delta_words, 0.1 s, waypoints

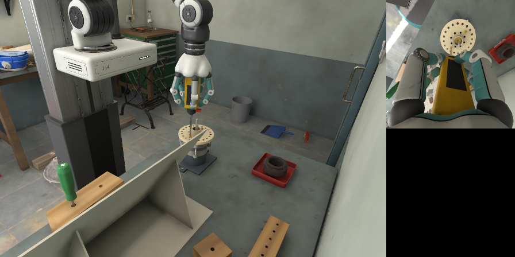R 8 307 704, -1 100 0, 67 1 -74, 40, tips 0 -30 145, 26 -9 144, 16 21 145, -15 22 145, -27 -10 145. Base. Camera 1408, 2 50 87, 100 -4 0

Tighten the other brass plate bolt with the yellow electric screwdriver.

R left 1 down 10 away 1 tipaway 0 close 14t500530483i467511476m479470475r521471475l536513474 B500500500
